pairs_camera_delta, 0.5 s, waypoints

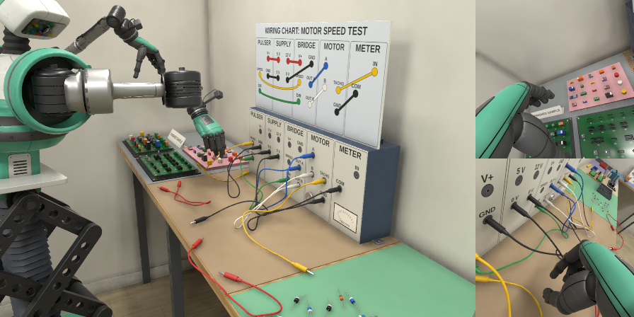R -64 -17 1350, 15 91 39, 55 25 -79, 7, tips 15 31 124, 15 63 125, 6 43 74, -10 40 66, -21 39 60. L -319 -309 1467, 2 95 31, -70 23 -67, 96, tips 15 12 123, 21 -106 124, 4 -106 125, -13 -107 122, -28 -104 102. Base. Camera 510, -1 -95 -31

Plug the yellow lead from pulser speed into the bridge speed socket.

R: position x=-12 y=+65 z=+27 rotation rx=-0.9 ry=+17.9 rz=+9.3 grip=+1 thumb thumb_x=+0 thumb_y=+0 thumb_z=+0 index index_x=+0 index_y=+0 index_z=+0 middle middle_x=+0 middle_y=+0 middle_z=+0 ring ring_x=+0 ring_y=+0 ring_z=+0 little little_x=+0 little_y=+0 little_z=+0 | L: position x=+0 y=+0 z=-1 | base forward=+0 left=+0 turn_left=+0.0
